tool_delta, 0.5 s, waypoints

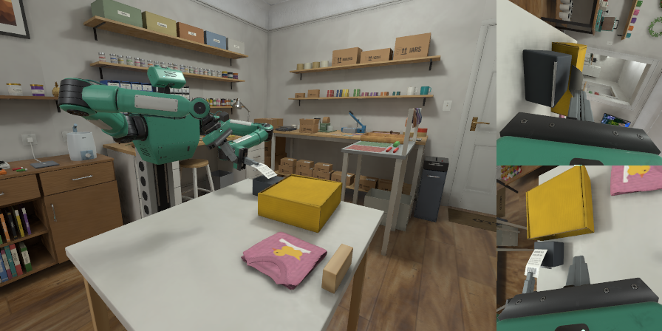R -58 184 846, 54 84 7, -44 35 -83, 0. L 35 270 1081, 77 17 -62, 13 -98 -11, 0. Base. Camera 401, 0 25 97, 100 0 0

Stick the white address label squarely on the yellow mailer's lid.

R500500500500500500501 L496544505501501500499
